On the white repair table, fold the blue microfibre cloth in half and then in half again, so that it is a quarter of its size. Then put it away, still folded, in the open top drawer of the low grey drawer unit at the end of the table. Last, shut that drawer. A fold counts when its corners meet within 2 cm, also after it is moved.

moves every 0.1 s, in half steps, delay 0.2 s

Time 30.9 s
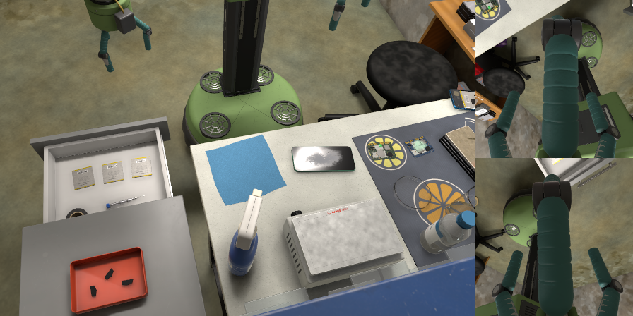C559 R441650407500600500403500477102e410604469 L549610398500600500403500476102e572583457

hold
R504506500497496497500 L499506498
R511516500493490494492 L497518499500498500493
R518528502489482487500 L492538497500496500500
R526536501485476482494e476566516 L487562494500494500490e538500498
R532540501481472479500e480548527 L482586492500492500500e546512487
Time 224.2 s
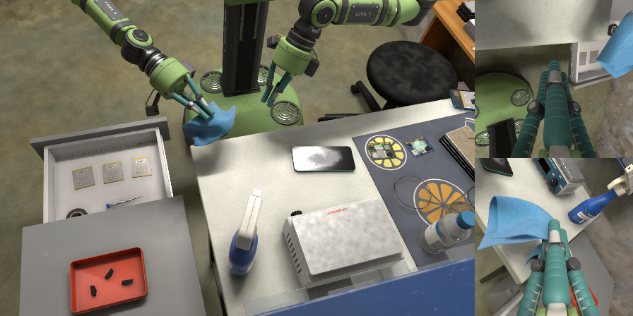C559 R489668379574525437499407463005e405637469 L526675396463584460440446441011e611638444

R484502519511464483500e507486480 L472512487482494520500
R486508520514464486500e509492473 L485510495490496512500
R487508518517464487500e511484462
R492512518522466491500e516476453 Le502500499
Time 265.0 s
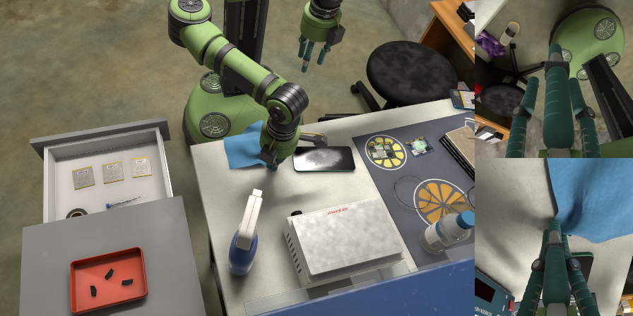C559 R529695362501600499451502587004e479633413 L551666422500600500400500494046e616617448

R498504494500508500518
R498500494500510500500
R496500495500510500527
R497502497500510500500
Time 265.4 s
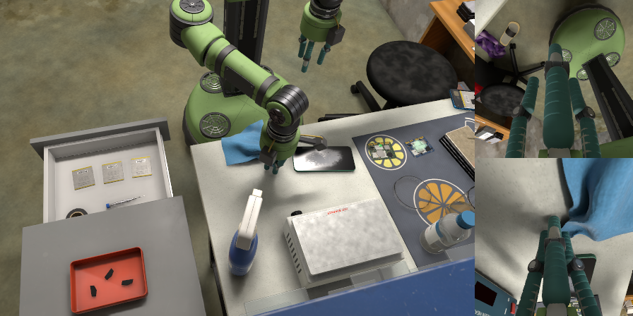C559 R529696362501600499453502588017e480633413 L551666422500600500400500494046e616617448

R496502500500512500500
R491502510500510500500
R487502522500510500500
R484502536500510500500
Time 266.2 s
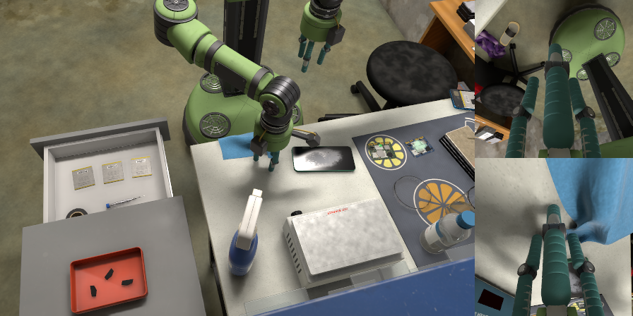C559 R525696368501600498466502594040e472632413 L551666422500600500400500494046e616617448

R479502553501512502500
R482502548500512500500
R484502538502510499500
R490502523
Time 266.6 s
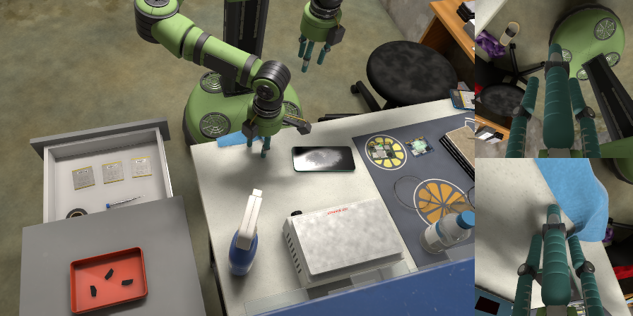C559 R521696378501600498473502596040e462631415 L551666422500600500400500494046e616617448

hold
hold
hold
hold
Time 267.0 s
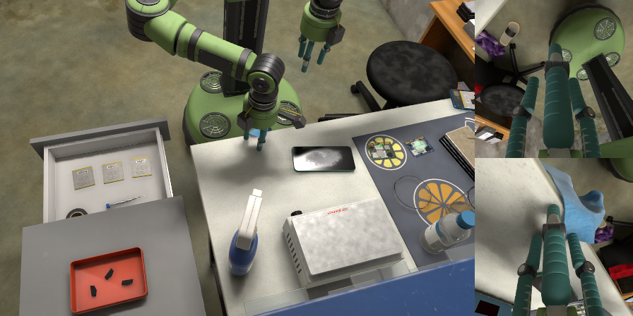C559 R520696382501600499477502597040e458631416 L551666422500600500400500494046e616617448

hold
hold
hold
hold
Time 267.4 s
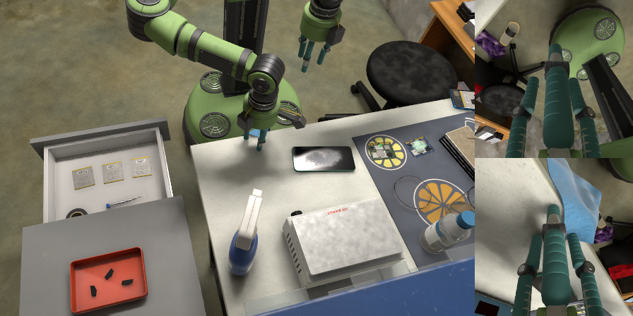C559 R520696382501600499477501597040e458631416 L551666422500600500400500494046e616617448

hold
hold
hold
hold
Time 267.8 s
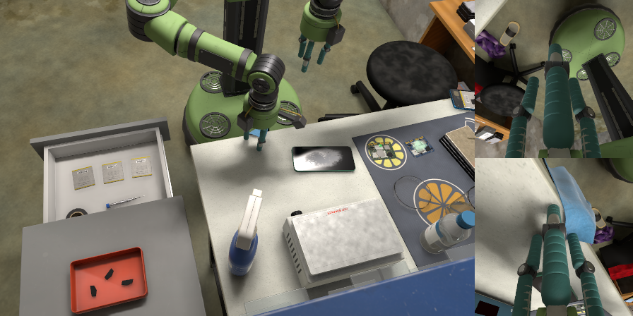C559 R520696382501600499477501597040e458631416 L551666422500600500400500494046e616617448

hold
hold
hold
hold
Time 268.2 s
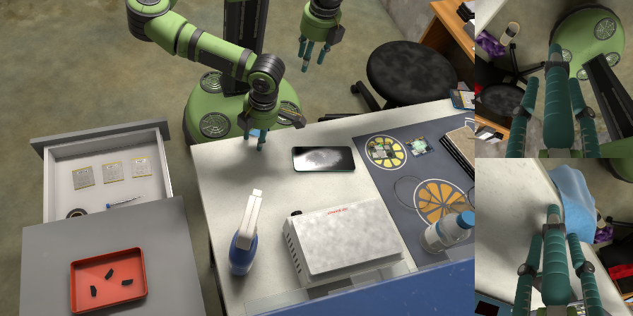C559 R520696382501600499477501597040e458631416 L551666422500600500400500494046e616617448

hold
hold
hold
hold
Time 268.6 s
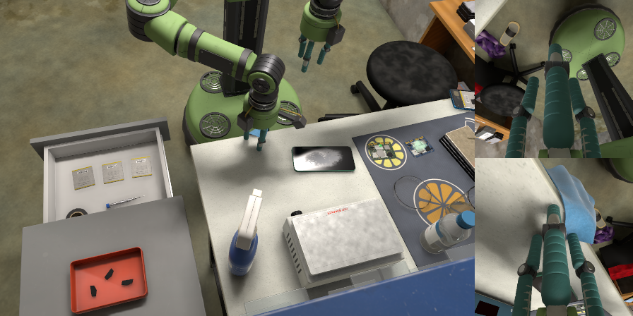C559 R520696382501600499477501597040e458631416 L551666422500600500400500494046e616617448

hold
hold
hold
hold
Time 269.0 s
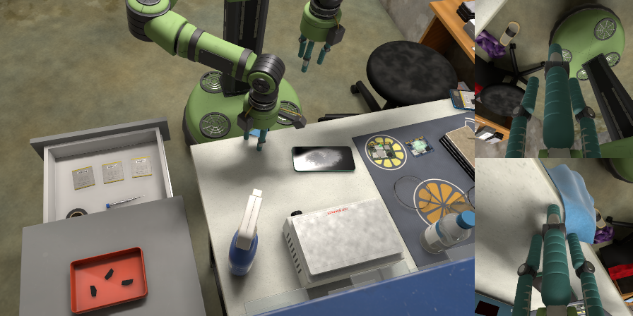C559 R520696382501600499477501597040e458631416 L551666422500600500400500494046e616617448

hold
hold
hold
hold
R499502498
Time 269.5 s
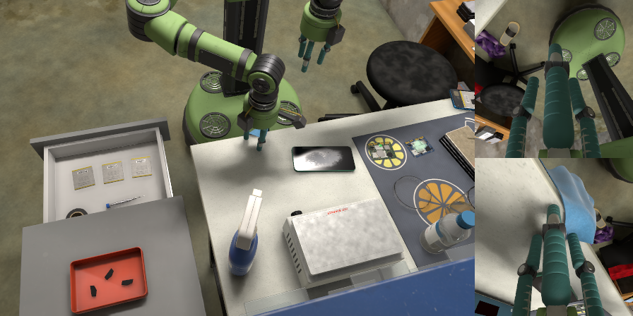C559 R520696382501600499477501597040e458631416 L551666422500600500400500494046e616617448

R497502493
R494502485
R491502476
R486502469
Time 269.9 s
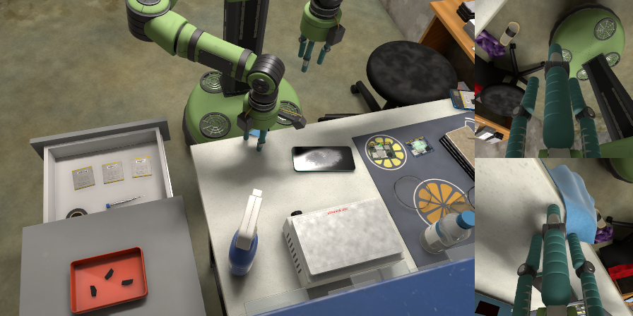C559 R519696382501600499476501597040e458631416 L551666422500600500400500494046e616617448

R485502467
R485502467
R487502466
R485502467
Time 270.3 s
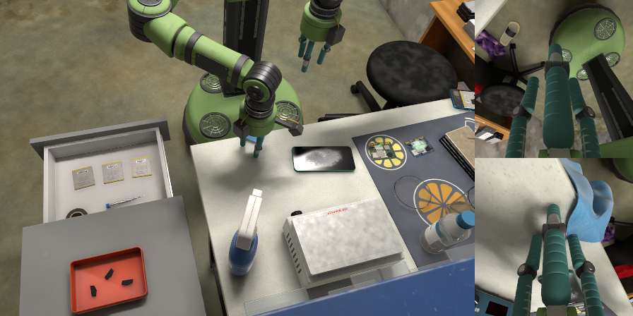C559 R517696376501600499477501597040e458632415 L551666422500600500400500494046e616617448

R485502467498500501500
R486502469
R489502470
R490502474
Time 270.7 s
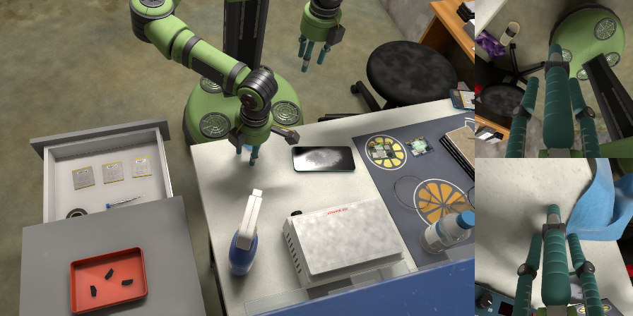C559 R514696371501600499476501597040e460632415 L551666422500600500400500494046e616617448

hold
R495502493
hold
hold
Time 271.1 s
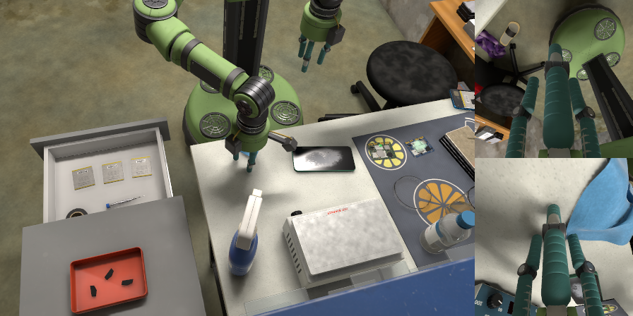C559 R513696367501600499476501597040e461632415 L551666422500600500400500494046e616617448

hold
hold
hold
hold
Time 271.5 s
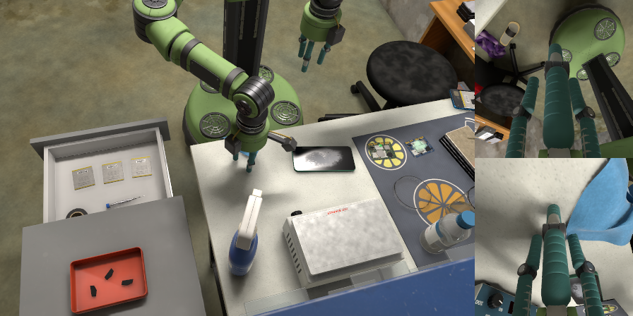C559 R513696367501600498476502597040e461632415 L551666422500600500400500494046e616617448

hold
hold
hold
hold
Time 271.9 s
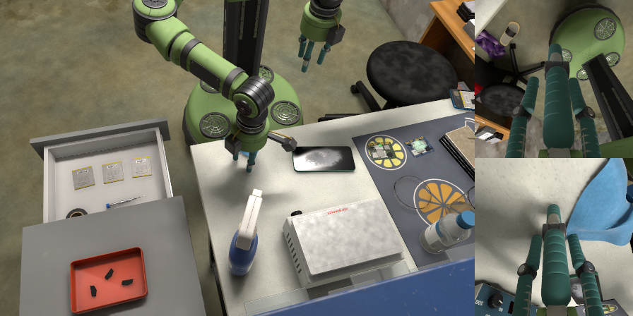C559 R513696367501600498476502597040e461632415 L551666422500600500400500494046e616617448

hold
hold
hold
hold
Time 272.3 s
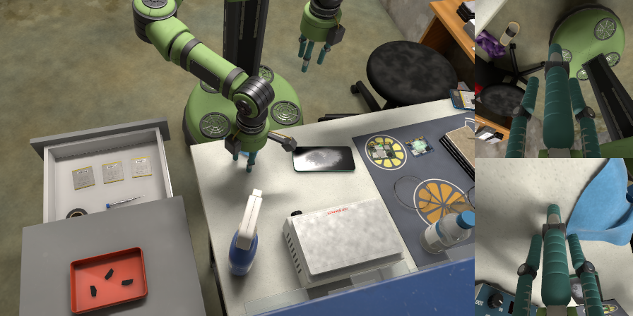C559 R513696367501600498476502597040e461632415 L551666422500600500400500494046e616617448

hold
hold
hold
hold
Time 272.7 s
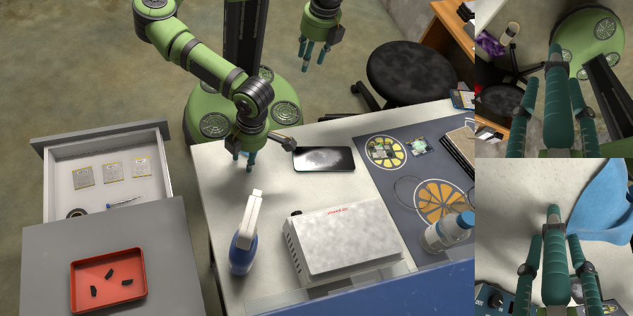C559 R513696367501600498477502597040e461632415 L551666422500600500400500494046e616617448

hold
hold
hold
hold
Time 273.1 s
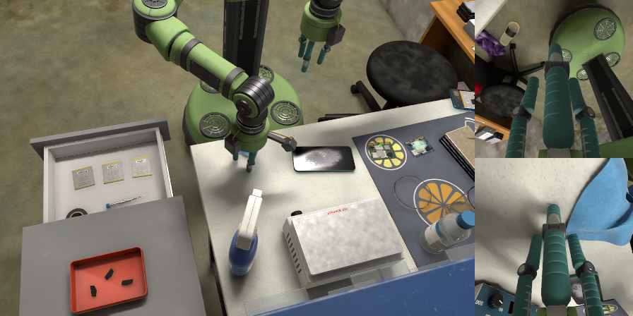C559 R513696367501600498477502597040e461632415 L551666422500600500400500494046e616617448

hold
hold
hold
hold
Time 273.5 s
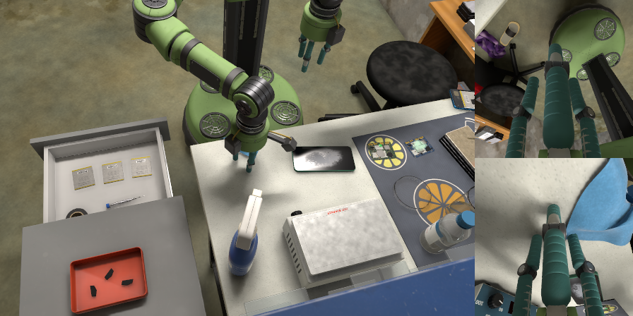C559 R513696367501600498477502597040e461632415 L551666422500600500400500494046e616617448

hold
R499502492
R495502482
R494502474
R493502471
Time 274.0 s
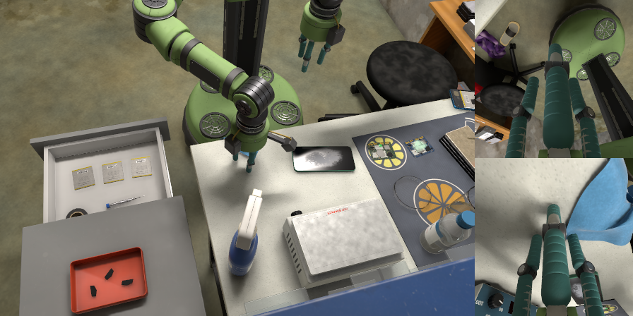C559 R512696366501600498477502597040e461632415 L551666422500600500400500494046e616617448

R494502468
R494502468
R494502466
R492502469
